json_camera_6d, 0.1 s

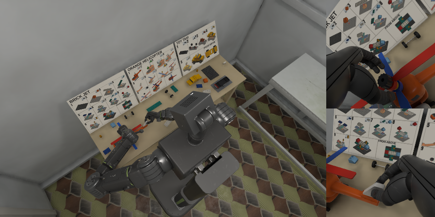R -113 92 1405, -53 70 49, -61 -71 35, 0, tips 13 29 104, 15 46 106, 6 38 52, -9 36 47, -18 35 43. L -239 159 1325, -6 44 89, 61 72 -32, 46, tips 13 -10 105, 20 -68 105, 5 -68 106, -8 -34 55, -18 -33 50. Base. Camera 1404, 2 -46 -89
{"right": {"position": [-0.113, 0.092, 1.405], "rotation": [-0.589, 0.115, -0.800, -0.613, -0.709, 0.349], "gripper": 0.000, "thumb": [0.013, 0.029, 0.104], "index": [0.015, 0.046, 0.106], "middle": [0.006, 0.038, 0.052], "ring": [-0.009, 0.036, 0.047], "little": [-0.018, 0.035, 0.043]}, "left": {"position": [-0.239, 0.159, 1.325], "rotation": [0.788, -0.530, 0.312, 0.613, 0.723, -0.320], "gripper": 0.046, "thumb": [0.013, -0.010, 0.105], "index": [0.020, -0.068, 0.105], "middle": [0.005, -0.068, 0.106], "ring": [-0.008, -0.034, 0.055], "little": [-0.018, -0.033, 0.050]}, "base": [0.000, 0.000, 0.000]}

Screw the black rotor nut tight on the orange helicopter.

{"right": {"position": [-0.113, 0.092, 1.405], "rotation": [-0.589, 0.116, -0.800, -0.613, -0.709, 0.349], "gripper": 0.000, "thumb": [0.014, 0.041, 0.100], "index": [0.016, 0.036, 0.101], "middle": [0.006, 0.038, 0.052], "ring": [-0.009, 0.036, 0.047], "little": [-0.018, 0.035, 0.042]}, "left": {"position": [-0.240, 0.159, 1.325], "rotation": [0.786, -0.531, 0.316, 0.615, 0.722, -0.317], "gripper": 0.041, "thumb": [0.013, -0.014, 0.105], "index": [0.020, -0.064, 0.105], "middle": [0.005, -0.064, 0.106], "ring": [-0.008, -0.034, 0.055], "little": [-0.018, -0.033, 0.050]}, "base": [0.000, 0.000, 0.000]}
